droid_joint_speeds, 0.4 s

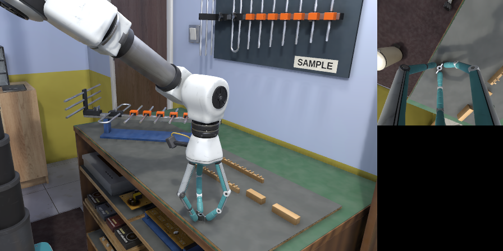R joints 53 89 -87 96 85 -57 10, 358 -646 22, -1 0 -100, 100 -2 -1, 23, tips 0 -18 200, 15 9 199, -15 9 199. Torso joints 485. Base. Camera -57 -1120 453, 58 75 -32, 79 -61 2

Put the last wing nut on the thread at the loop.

[0.00, 0.00, 0.00, 0.00, 0.00, 0.00, 0.00, 0.93, 0.000, 0.016, 0.000, -0.010, -0.006, 0.000, 0.011, -0.005, 0.000, 0.000, 0.000, 0.000, 0.000]
